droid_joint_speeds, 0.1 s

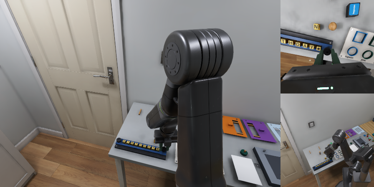R joints -61 34 112 0 33 -167, 290 282 859, 0 0 -100, 75 -67 0, 25. Torso joints 447. Base. Camera -107 64 1506, 58 58 -57, 71 -71 0

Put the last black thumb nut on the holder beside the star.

[-0.01, 0.05, 0.01, 0.00, -0.07, 0.01, 1.00, 0.000, 0.000, 0.000, 0.00]
